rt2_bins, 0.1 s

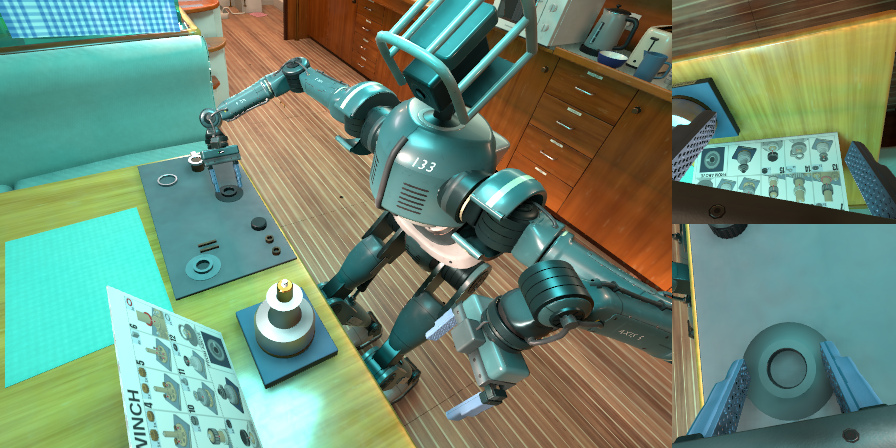R 346 -478 38, 6 57 -82, 100 -9 1, 60. L 317 358 253, 29 -18 -94, 50 86 -1, 110. Base. Camera 630 449 772, -45 -57 -68, -83 55 9

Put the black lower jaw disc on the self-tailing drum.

0 128 128 126 128 128 128 115 128 128 128 128 128 128 0 128 128 128
